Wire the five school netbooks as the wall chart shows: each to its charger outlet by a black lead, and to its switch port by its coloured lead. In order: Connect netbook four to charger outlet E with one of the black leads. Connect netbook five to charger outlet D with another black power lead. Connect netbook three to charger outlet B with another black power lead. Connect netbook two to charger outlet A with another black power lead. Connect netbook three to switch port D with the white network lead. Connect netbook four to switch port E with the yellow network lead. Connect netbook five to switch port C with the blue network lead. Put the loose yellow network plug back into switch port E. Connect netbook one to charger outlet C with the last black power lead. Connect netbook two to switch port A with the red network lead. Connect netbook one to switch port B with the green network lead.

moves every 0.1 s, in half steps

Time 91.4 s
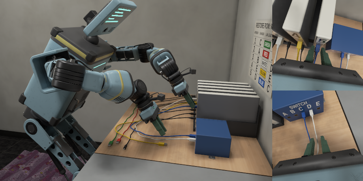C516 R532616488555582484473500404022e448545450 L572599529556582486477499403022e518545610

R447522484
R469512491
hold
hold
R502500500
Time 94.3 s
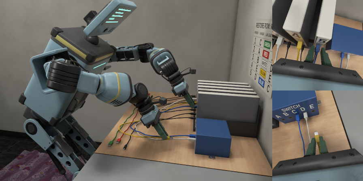C516 R536616481556582486475500403014e445546449 L572598529556582486477499403022e519545610

R561504481
R556510484
R549510488
R537510491
R521506495
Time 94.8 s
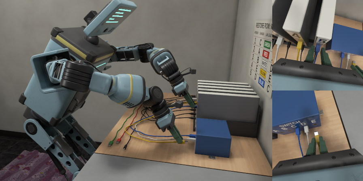C516 R550618477556582486476500403013e455547453 L572598529556582486477499403022e519545610

hold
hold
hold
hold
R510498498502500508500
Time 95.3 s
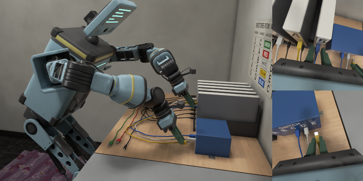C516 R551619476555582487476500403013e455547454 L572598529556582486477499403022e519545610

R519496495503500514500
R524496496503500512500
R519498495501500506500
R516500496
R514500497
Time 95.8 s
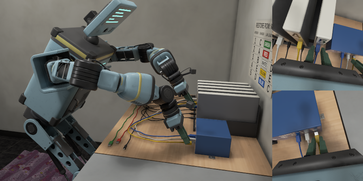C516 R557618475549586488476500403013e461546457 L572598529556582486477499403022e519545610

R510500498
hold
hold
R510500498
R519500495
R523500494e519496512
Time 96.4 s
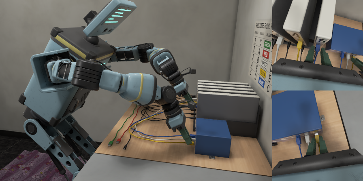C516 R558618475549587488476500403013e463546458 L572598529556581486477499403022e518545610

R523500494
R523500494
hold
hold
hold
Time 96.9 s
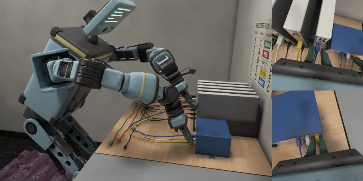C516 R560618474548587488476500403013e464546460 L572598529556581486477499403022e518545610

R506500499
R498500500
R498500500
R498498500
hold
hold
